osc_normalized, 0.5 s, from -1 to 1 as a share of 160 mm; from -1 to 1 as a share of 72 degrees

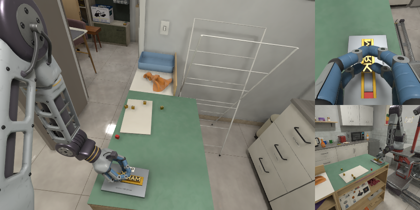R 557 -107 83, -3 -71 -71, -100 4 0, 0, tips 18 -3 146, 18 7 146, -18 15 146, -18 -16 146. Base. Camera 298 -204 730, 74 0 -68, 9 -99 10

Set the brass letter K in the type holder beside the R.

[0.003, -0.020, -0.051, -0.003, 0.053, 0.001, 1.00, 0.000, 0.000, 0.000, 0.000, 0.000, 0.000, 0.000, 0.000, 0.000, 0.000, 0.000, 0.000, 0.000, 0.000, 0.000]
